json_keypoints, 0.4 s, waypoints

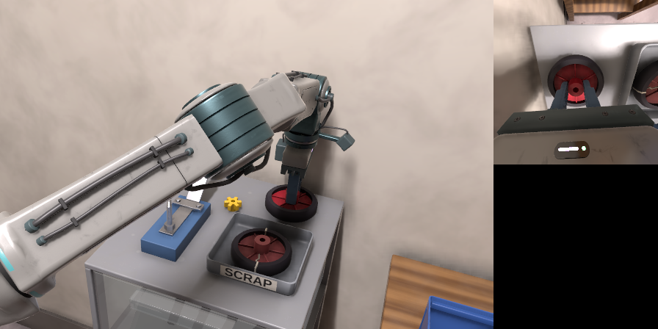R 743 -42 918, -1 0 -100, -94 -34 1, 27. Camera -10 -425 1475, 72 48 -51, 59 -81 7
{"arm": {"points": [743.5, -42.5, 1037.6, 765.0, -34.4, 917.5, 720.5, -50.5, 917.8]}}

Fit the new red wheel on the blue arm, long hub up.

{"arm": {"points": [726.4, -36.1, 1067.6, 743.4, -29.7, 947.5, 708.2, -42.7, 947.7]}}
